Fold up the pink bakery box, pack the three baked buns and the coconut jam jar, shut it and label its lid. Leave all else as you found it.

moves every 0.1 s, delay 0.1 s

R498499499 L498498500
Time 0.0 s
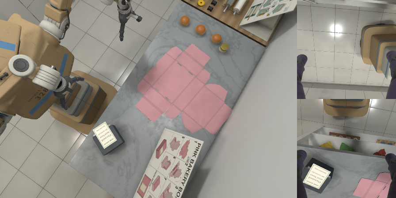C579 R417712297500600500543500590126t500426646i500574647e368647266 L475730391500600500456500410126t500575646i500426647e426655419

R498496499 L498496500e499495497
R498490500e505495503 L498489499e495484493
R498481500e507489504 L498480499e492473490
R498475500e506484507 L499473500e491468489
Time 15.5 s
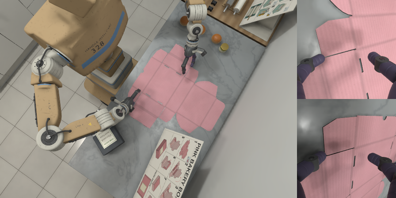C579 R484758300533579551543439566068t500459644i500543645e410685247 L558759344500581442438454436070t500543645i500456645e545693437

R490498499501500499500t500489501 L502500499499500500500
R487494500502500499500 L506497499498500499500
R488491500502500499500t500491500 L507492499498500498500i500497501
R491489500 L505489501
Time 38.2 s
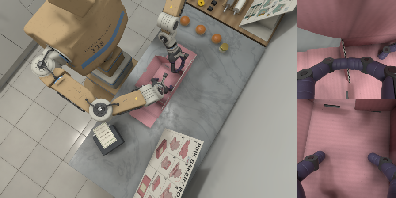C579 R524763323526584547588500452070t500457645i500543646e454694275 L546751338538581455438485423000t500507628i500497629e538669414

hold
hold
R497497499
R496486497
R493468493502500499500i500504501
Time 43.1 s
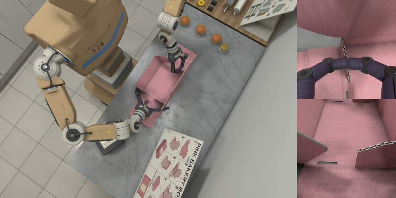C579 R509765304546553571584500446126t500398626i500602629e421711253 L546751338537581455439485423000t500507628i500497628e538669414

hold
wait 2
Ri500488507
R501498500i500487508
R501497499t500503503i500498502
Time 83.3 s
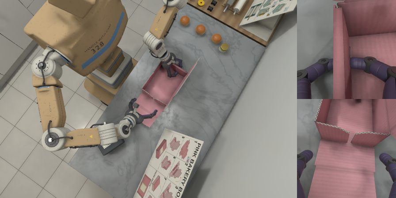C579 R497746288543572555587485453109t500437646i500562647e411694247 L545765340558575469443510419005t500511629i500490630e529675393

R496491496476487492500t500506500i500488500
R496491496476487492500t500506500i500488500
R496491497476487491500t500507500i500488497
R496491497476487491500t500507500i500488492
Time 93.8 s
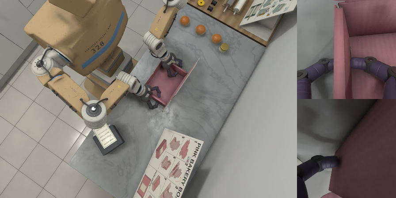C579 R517762297564574479525506597024t500481630i500521630e450683270 L546765340558575469443510418005t500512629i500490630e529675392

R499499501500500500500
Rt500512494i500480490
hold
hold
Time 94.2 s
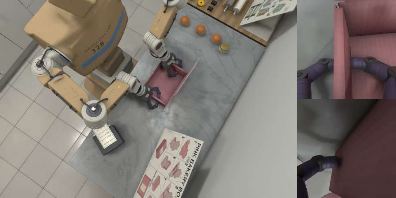C579 R516762297564574479525506597018t500482629i500516629e450683270 L546765340558575469443510418005t500512629i500490630e529675392

Rt500509496i500489495
Rt500502499i500498499
Rt500497500i500504501
Rt500495501i500506501
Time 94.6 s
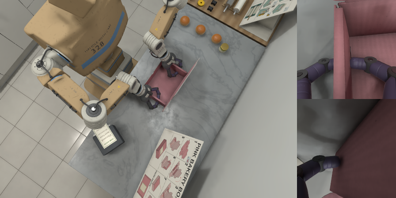C579 R516762297564574479525506597015t500483629i500514629e450683270 L546765340558575469443510418005t500512629i500490630e529675392

Rt500494501i500507500
Rt500496500i500505500
Ri500504501
Rt500499500
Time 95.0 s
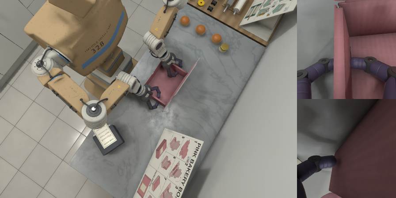C579 R516762298564574479525506597028t500477630i500521629e450683270 L546765340558575469443510418005t500512629i500490630e529675392

hold
Ri500501501
hold
R499502500499499500500
R499505500498499501500
R500506500
R500504501
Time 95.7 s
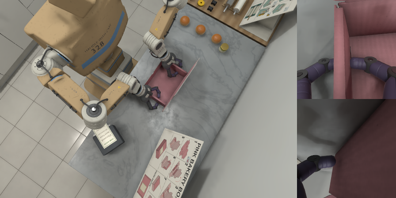C579 R516763297564574479524507597030t500476630i500523631e450684270 L546765340558575469443510418005t500512629i500490630e529675392

hold
R499500501
hold
hold
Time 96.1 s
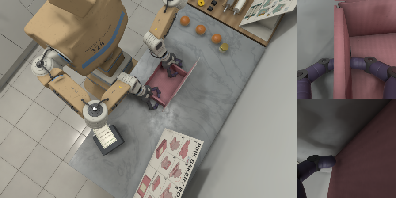C579 R516764297564574479524507597031t500476630i500523631e450685270 L546765340558575469443510418005t500512629i500491630e529675392

hold
Rt500506500
hold
R499499500
Rt500502500
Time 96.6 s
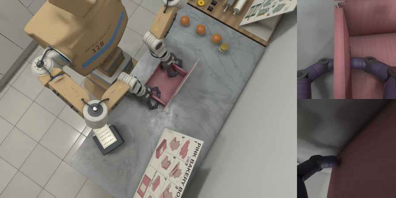C579 R516764297564574479524507597026t500481630i500523631e450685270 L546765340558575469443510418005t500512629i500491630e529675392

Rt500500499i500494498
Rt500505496i500486494
Rt500510493i500478488
Rt500511493
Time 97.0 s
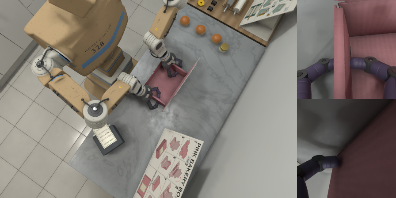C579 R516764297564574478524508597021t500482629i500520630e450685270 L546765340558575469443510418005t500512629i500491630e529675392

R499498501t500513492i500481488
R499498501t500514491i500481488
R499498501t500515490i500481487
R498498501t500519489i500479488
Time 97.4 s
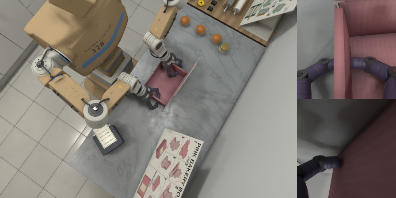C579 R516765297563574478525508597013t500484629i500513627e450685270 L546765340558575468443510418005t500512629i500490630e529675392

R498498501502498498500t500520488i500481489
R498499501506498495500
R499499501509498493500t500519487i500480488
R499500501510497492500
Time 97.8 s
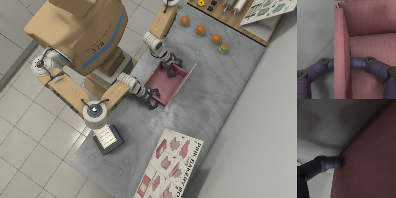C579 R516764297565573479526504596008t500486629i500510628e449686269 L546765340558575469443510418005t500512629i500490630e529675392

R498500501510496492500
R498501501508495492500
R498501501506494493500
R498501501505495494500
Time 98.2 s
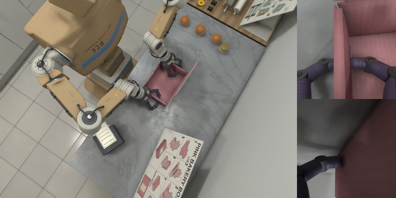C579 R517764297569571486528492596007t500486630i500509629e443689263 L546765340558575469443510418005t500512629i500490630e528675392

hold
hold
R497502501499495497500t500518487i500483487
R497502501497495498500t500514490i500488492
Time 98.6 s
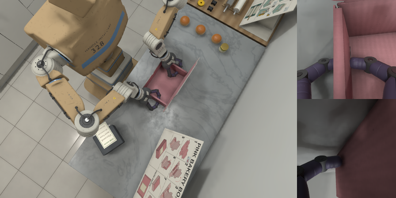C579 R517764297570570489527488595007t500486630i500509629e441689261 L546765340558575469443510418005t500512629i500490630e528675392

R497502502495495500500t500511492i500493495
R497503502492495502500t500509493i500495496
R498503502491496503500t500507495i500496497e512495512
R498503502491497502500t500506496i500496497
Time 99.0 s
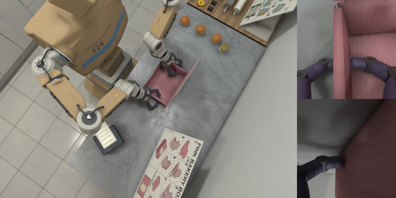C579 R516764297567573485526496596008t500487629i500511630e445687264 L546765340558575469443510418005t500512629i500490630e528675392

R498505502493498501500t500504497i500497498
R498507502
R498509502497499499500i500497498
R498511502t500502499i500496497
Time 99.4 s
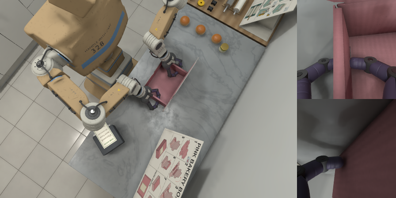C579 R516764296564575481524504597008t500488628i500513630e448685268 L546765340558575469443510418005t500512629i500490630e529675392

R498512502t500502500
R499513502
hold
Ri500498499
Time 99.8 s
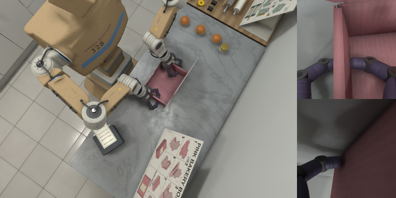C579 R516766297562576480525505597009t500486629i500511628e449686269 L546765340558575469443510418005t500512629i500490630e529676392

hold
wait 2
R498505501t500502499i500499500 L500504501t500497498i500506497
R498504501499498497500t500500499i500499500 L500503501499501498500t500499500i500501500
R498503501500498498500t500498500i500502500 L500501502t500502500i500498500
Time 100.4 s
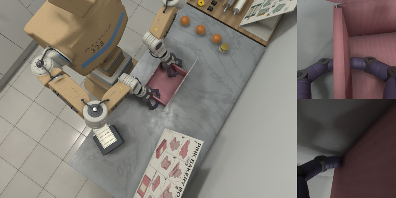C579 R516766297562576479526506596009t500486630i500511628e450687270 L545765340558575469444510418005t500512629i500490630e528676392

R499500501t500495500i500504500 L501499502498500499500t500505500i500496500
R499493500500499497500t500491501i500510501 L501493502496499500500t500511500i500489500
R500485500501498496500i500510502 L500485502494499500500t500521503i500477502
R500474500503497496500t500496500 L498474503492499502500t500521511i500473515
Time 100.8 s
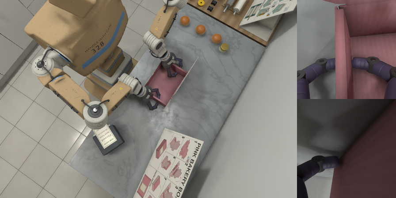C579 R516766297561576480525505597018t500480630i500515628e449686269 L546764340558575469444509418015t500517629i500486630e529675393

R498466499504498496500t500499500 L495465506491498505500t500523516i500479514
R492460498508500501500e480473487 L493458512497498508500t500514512i500487510
R486457496511502508500 L493456519504498511500i500493504
R482455493516506513500 L496459529509495514500e498462534
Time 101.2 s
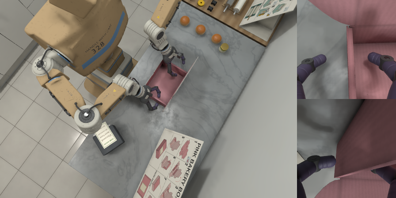C579 R516754296564575486524498597029t500476630i500522630e443678265 L544751342554576463446498416070t500545645i500458645e532666402

R481458492520511516500 L502466537511491516500e495465534
R483464492524517515500 L514476541510488515500e500479535
R487471493526523513500 L527486541508487514500e507495534
R492477493528529512500 L542493538506488511500
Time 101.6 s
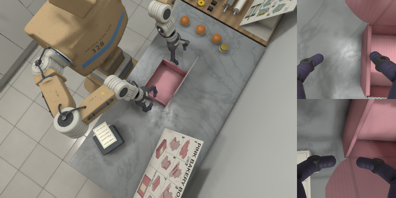C579 R508737293548588500539478589029t500476630i500522630e433667261 L545737356541589479456499410076t500546646i500454647e531652417

R495484494529533510500 L552498532504491506500
R496487494529535509500 L560500526
R495487493529536509500 L564501523
R496487493529536509500 L560503522500500500500
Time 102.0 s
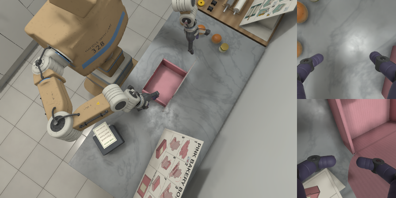C579 R505730291539590517577457548029t500476630i500522630e428668257 L566736370532594489468500405076t500546646i500454647e535655428

R496488493530537509500 L556507524
R496488494529536508500 L547511524
R495487494528535508500e481515488 L540515527
R496487494528533507500e481513490 L532518529
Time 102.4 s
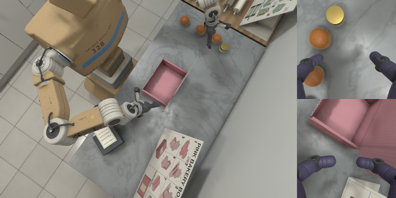C579 R504725288542584534591461484029t500476630i500522630e422674253 L590739379531594489468500405076t500546646i500454647e539661432

R499486495528530505500 L525520529e509523511
R505484496527524502500 L517518523e508523511
R511482498524515498500 L509513516e505516506
R518478499522505492500 L504505508
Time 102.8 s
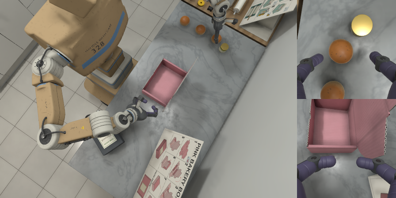C579 R505719286553572545575484436029t500476630i500522630e414680249 L601748390532594489468500405076t500546646i500454647e542669436

R524475500521496486500
R532472501518488480500
R536472503515484476500 L499499500
R531477504511485478500
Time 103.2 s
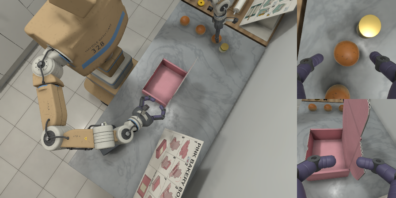C579 R515708286561547564575491435029t500476630i500522630e416687249 L603749392532594489468500405076t500546646i500454647e542670438

R523483503508488483500
R512489502
R503495502501498496500
hold
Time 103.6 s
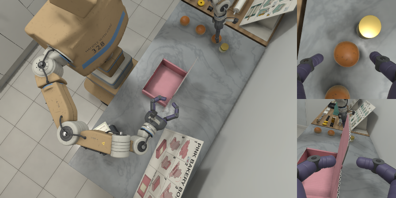C579 R525701287557524579582480447029t500476630i500522630e428688253 L603749392532594489468500405076t500546646i500454647e542670438

hold
hold
hold
R498499501 L498499500
R497499500
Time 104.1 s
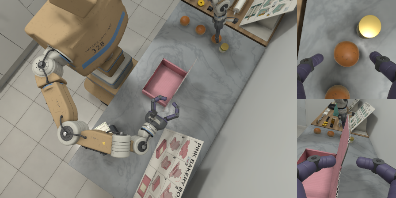C579 R525700287557524579582479447029t500476630i500522630e428688253 L603749392532594489468500405076t500546646i500454647e542670438

hold
L498498500
hold
hold
L500506501
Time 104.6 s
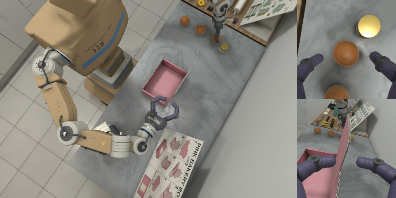C579 R525701287557524579582479447029t500476630i500522630e428688253 L603749392532594489468500405076t500546646i500454647e542670438

L501514501
L500520501
L499521501
L499517501
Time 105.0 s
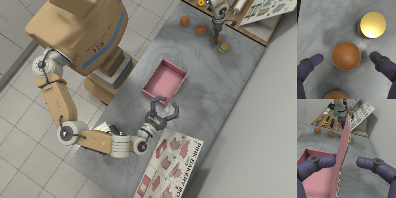C579 R525701287557524579582479447029t500476630i500522630e428688253 L603756392532594489468500405076t500546646i500454647e543673437

L499511501
L498506501
hold
hold
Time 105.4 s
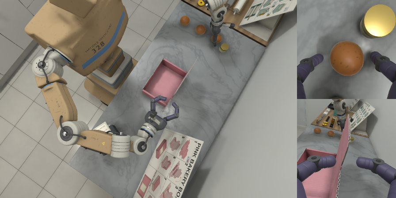C579 R525700287557524579582479447029t500476630i500522630e428688253 L603761392532594489468500405076t500546646i500454647e544677437

hold
hold
Lt500490500i500509500
Lt500482500i500518500
Li500517500
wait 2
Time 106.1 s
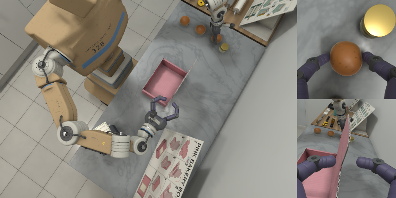C579 R525701287557524579582479447029t500476630i500522630e428688253 L603761392532594489468500405048t500532646i500467647e544677437

hold
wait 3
L498491500
L497483499
L492474495
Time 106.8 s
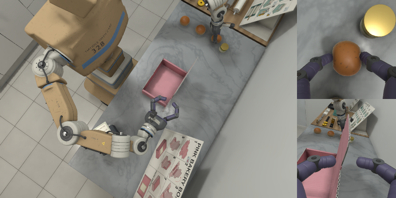C579 R525701287557524579582479447029t500476630i500522630e428688253 L603760392532594489468500405043t500530646i500470647e544676437

L486470492
L478466486
R498499501 L471466482
L464469478500502500500
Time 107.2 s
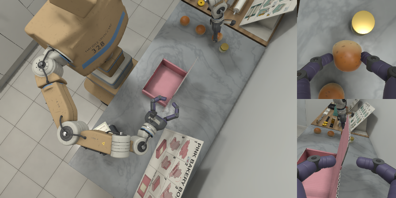C579 R525700287557524579582479447029t500476630i500522630e428688253 L599749389533594489468500405043t500530646i500470647e542670438

L459475478500503500500
L453480479500505501500
L450485482501508501500
L448490484501510501500e492482496
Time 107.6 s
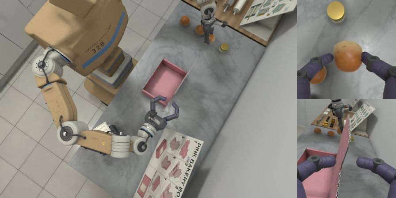C579 R525701287557524579582479447029t500476630i500522630e428688253 L582738380533594487464500407042t500530646i500470647e539662438

L445493485500512501500e491482496
L444496487500513501500e493487495
L443498486500513501500e495492491
L447499482500512501500e495492483
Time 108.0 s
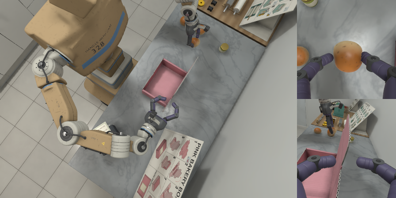C579 R525701287557524579582479447029t500476630i500522630e428688253 L560735373531593482449501414042t500530646i500471647e536656437

L450499477500510501500
L455499471500508501500
L459500466500506502500
L462500460
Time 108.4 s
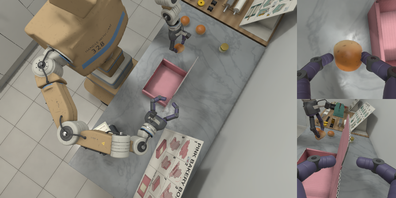C579 R525701287557524579582479447029t500476630i500522630e428688253 L540735364528593478437501422042t500529646i500471647e533652428

L467500456500501501500
L469500453500501500500
L471501453
L473505457e475505456
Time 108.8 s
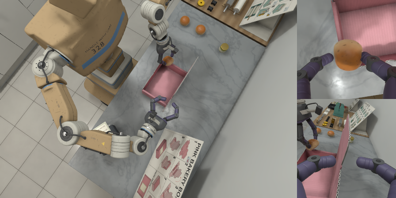C579 R525701287557524579582479447029t500476630i500522630e428688253 L526735346526594478435501424042t500529646i500471647e526651407

L479511465
L486520473
L493527483
L498533491
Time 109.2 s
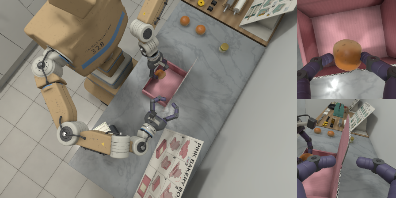C579 R525701287557523579582479447029t500476630i500522630e428688253 L516740329526594478435501424042t500529646i500471647e517655391

L501534497
L501530500
L501523501
L500515501
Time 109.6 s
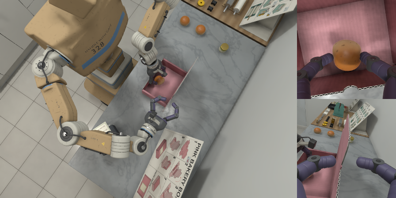C579 R525701287557524579582479447029t500476630i500522630e428688253 L516754326526594478435500424042t500529646i500471647e517664385

L499510502
L499505502
hold
hold
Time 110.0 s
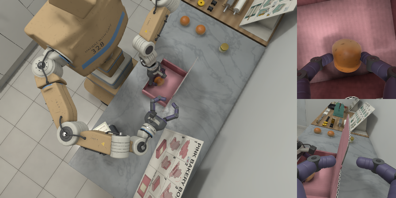C579 R525701287557523579582479447029t500476630i500522630e428688253 L516760326526594478435500424042t500529646i500471647e518667384

hold
Lt500517500i500483500
hold
hold
hold
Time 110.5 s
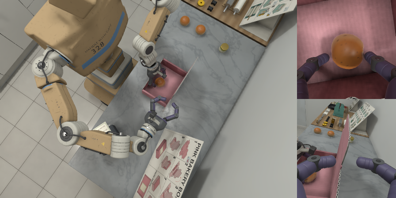C579 R525701287557523579582479447029t500476630i500522630e428688253 L516760326526594478434500424065t500542646i500460647e518667384

hold
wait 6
L501498502
L501498503
hold
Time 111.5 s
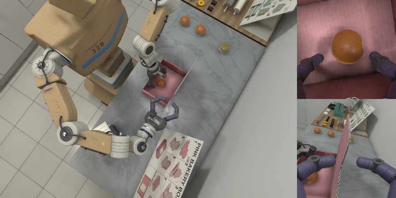C579 R525701287557523579582479447029t500476630i500522630e428688253 L516760326526594478435500424075t500546646i500454647e518667384

hold
L499499501
L499498501
L499492502
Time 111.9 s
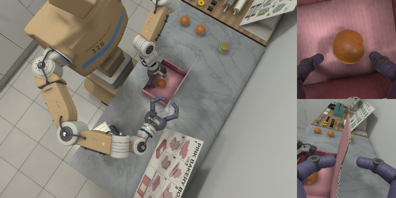C579 R525701287557523579582479447029t500476630i500522630e428688253 L517760326526594478435500424075t500546646i500454647e518667385

L499483503
L498471505500499500500
L498462509500497501500
L503460516500492505500
